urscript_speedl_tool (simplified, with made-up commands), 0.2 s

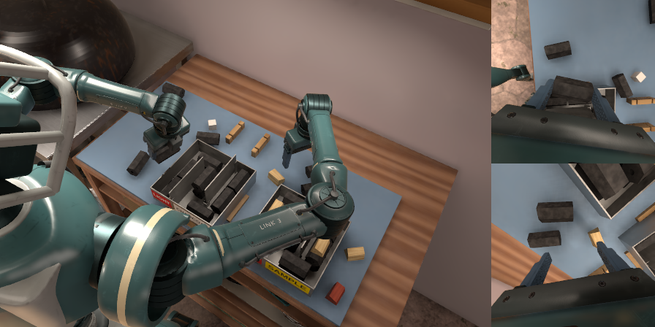R 168 842 648, -4 100 2, -91 -3 -41, 87. L -210 802 650, -23 94 24, 74 1 67, 70. Base. Camera 944, 1 80 60, 100 -1 0

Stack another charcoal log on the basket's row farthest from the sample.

right: speedl(in_tool([0.040, -0.182, 0.046, 0.06, 0.11, 0.37]), a=5)
right: rq_move(54)
left: speedl(in_tool([-0.139, -0.102, -0.072, 0.22, 0.11, -0.65]), a=5)
left: rq_move(104)
set_base([0.000, 0.000, 0.00])
